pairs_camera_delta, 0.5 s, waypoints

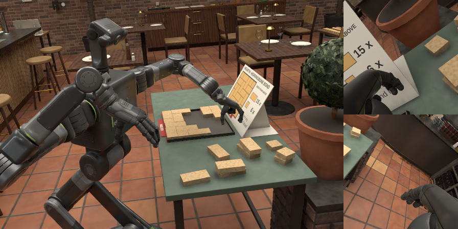R -104 76 915, 7 91 41, 99 -4 -9, 96, tips 15 -12 123, 21 106 124, 4 106 125, -13 107 122, -28 104 102. L 297 33 1560, 7 91 41, -98 15 -15, 74, tips 15 -2 124, 24 -91 125, 7 -91 125, -10 -40 66, -22 -39 59. Base. Camera 783, -7 -91 -41

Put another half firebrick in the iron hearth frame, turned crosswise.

R: position x=+1 y=+1 z=-1 | L: position x=+104 y=+48 z=-87 rotation rx=-0.5 ry=-2.7 rz=-1.1 grip=-1 thumb thumb_x=+0 thumb_y=+0 thumb_z=+0 index index_x=+0 index_y=+0 index_z=+0 middle middle_x=+0 middle_y=+0 middle_z=+0 ring ring_x=+0 ring_y=+0 ring_z=+0 little little_x=+1 little_y=+0 little_z=-1 | base forward=+0 left=+0 turn_left=+0.0
